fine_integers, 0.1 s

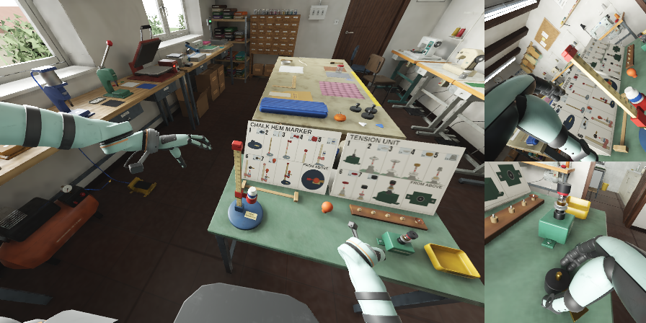R 370 -398 20, 53 -11 -84, -21 -98 0, 48, tips 13 9 104, 17 70 105, 3 70 106. L 450 212 327, 24 -38 -89, -47 76 -45, 81, tips 13 10 103, 18 -89 104, 3 -89 105. Base. Camera 98 13 667, 71 11 -69, 14 -99 -1
37010,-39801,2023,29418,-3052,8692,4776,1267,931,10446,1738,6964,10547,345,6970,10551,44963,21199,32683,-8088,28216,-6746,8060,1272,1029,10332,1781,-8901,10427,340,-8949,10526,0,0,0

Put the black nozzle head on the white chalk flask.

37058,-39751,1694,29437,-3040,8688,4778,1263,862,10444,1735,6981,10547,346,6986,10554,44973,21195,32683,-8087,28219,-6756,8060,1268,1024,10334,1784,-8896,10429,339,-8945,10527,-2,0,1
